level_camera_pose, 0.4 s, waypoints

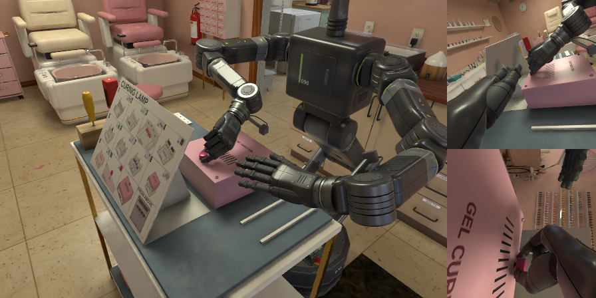R -43 461 701, -75 65 -13, 8 -11 -99, 7, tips 10 31 123, 15 61 125, 6 45 63, -10 43 56, -22 42 51. L 129 428 512, -19 85 49, 80 42 -43, 30, tips 55 -104 74, 27 -144 97, 4 -154 102, -18 -145 98, -40 -122 85. Base. Camera 577, 1 53 85, 100 -2 0
R489615425425565487508489401007t500500500i500500500m500500500r500500500l500500500 L532607378481585549580542457030t500500500i500500500m500500500r500500500l500500500 B500500500

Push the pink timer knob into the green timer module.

R489615426426566488508490401000t507520494i504477491 L532607378481585549580542457029i500501500r500499499
